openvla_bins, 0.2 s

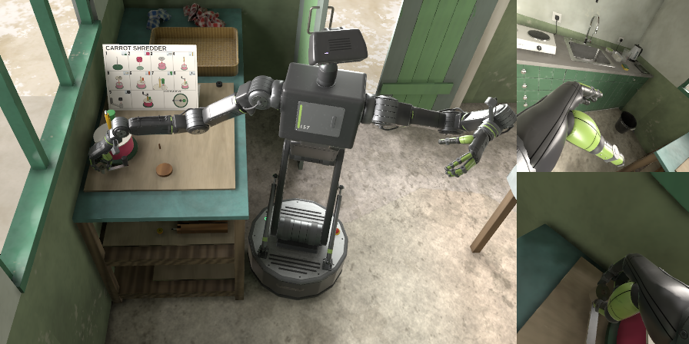R -634 -16 1952, -2 69 72, -99 9 -12, 10, tips 12 29 123, 18 64 125, 7 45 63, -10 43 56, -22 42 51. L 599 -54 1530, -88 26 40, 6 -77 64, 96, tips 15 12 123, 21 -106 124, 4 -106 125, -13 -107 122, -28 -104 102. Base. Camera 1575, 3 -64 -77

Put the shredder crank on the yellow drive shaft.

129 121 125 126 147 151 0 130 128 128 128 128 128 128 128 128 128 128 128 128 128 128 128 128 128 128 128 128 255 128 128 128 128 128 128 128 128 128 128 128 128 128 128 128 128 128 128
